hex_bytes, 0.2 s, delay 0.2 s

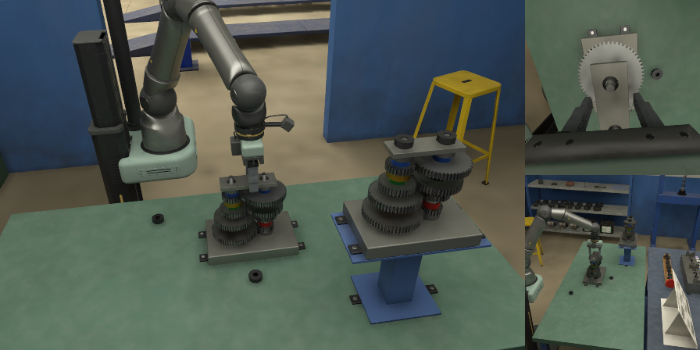R -39 598 894, 0 100 0, 14 0 -99, 62. Base. Camera 797, -1 55 84, 100 2 0

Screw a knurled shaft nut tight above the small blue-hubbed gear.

7F08636FF8027FE73C6F4800800800
